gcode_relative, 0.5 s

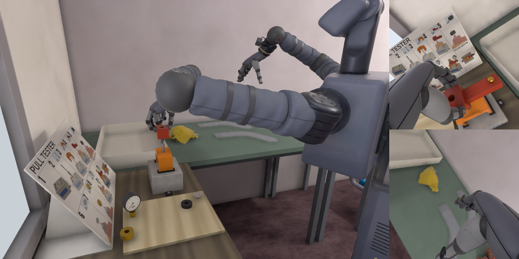R 500 -169 366, 0 0 -100, 100 0 0, 96, tips 15 -12 123, 21 106 124, 4 106 125, -13 107 122, -28 104 102. L 563 314 233, 12 -6 -99, -49 -87 -1, 36, tips 14 -19 125, 23 -71 126, 6 -71 125, -10 -43 56, -22 -42 51. Base. Camera -125 812 505, 68 -66 -32, -70 -71 -1

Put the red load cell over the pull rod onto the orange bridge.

T2 G91 G1 X0.3 Y-0.1 Z-6.1 A0.0 B0.0 C0.0 S21.8
